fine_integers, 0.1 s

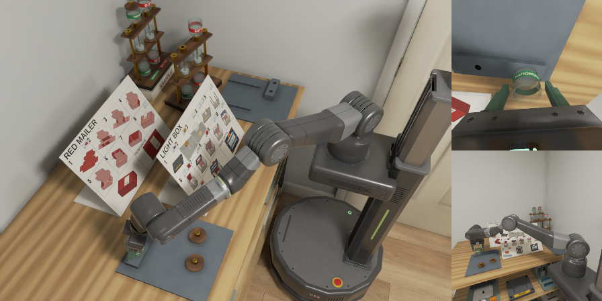R 618 615 78, 33 8 -94, -23 97 0, 72. Base. Camera 162 1042 1165, 22 -61 -76, -94 -34 0
61812,61475,7840,-3248,27787,556,7220,0,0,0

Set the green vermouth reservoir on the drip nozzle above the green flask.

61838,61475,7847,-3244,27783,565,3220,-4,2,0
